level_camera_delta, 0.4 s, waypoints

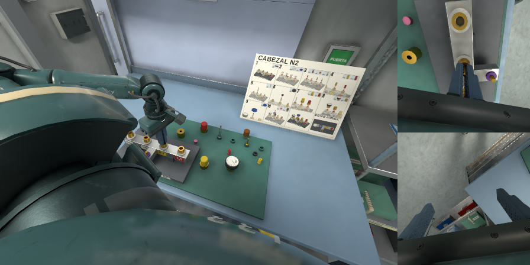R 386 233 -14, 0 100 0, -68 0 73, 110. L -129 450 401, -1 100 0, -63 -1 -78, 5. Base. Head 47 46. Camera 563, 0 72 70, 100 0 0

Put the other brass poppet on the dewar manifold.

L500496500500500500509 B500500500
